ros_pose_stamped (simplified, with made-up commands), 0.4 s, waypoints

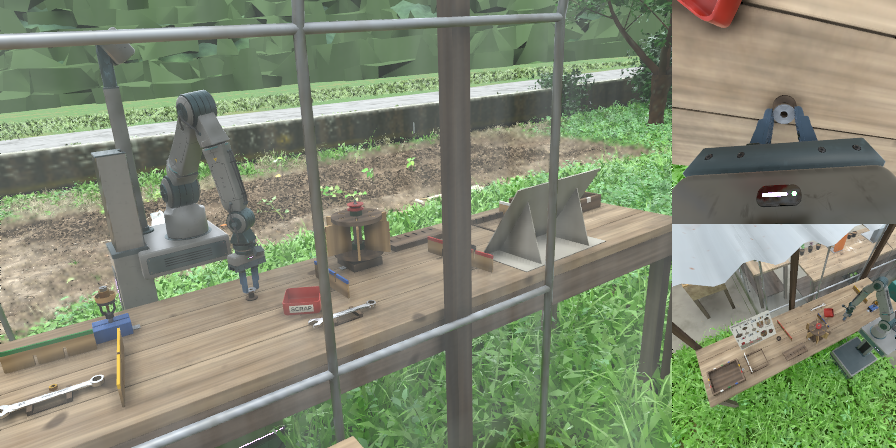R 150 -344 839, 0 1 -100, -97 -23 0, 30. Base. Camera -303 -1749 1464, 47 84 -29, 86 -51 -9
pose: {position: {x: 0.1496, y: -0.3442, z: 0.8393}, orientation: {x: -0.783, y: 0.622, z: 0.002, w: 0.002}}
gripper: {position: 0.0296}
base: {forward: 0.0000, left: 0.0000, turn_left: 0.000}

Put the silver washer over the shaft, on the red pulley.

pose: {position: {x: 0.2101, y: -0.3413, z: 0.9113}, orientation: {x: -0.783, y: 0.622, z: 0.003, w: 0.003}}
gripper: {position: 0.0196}
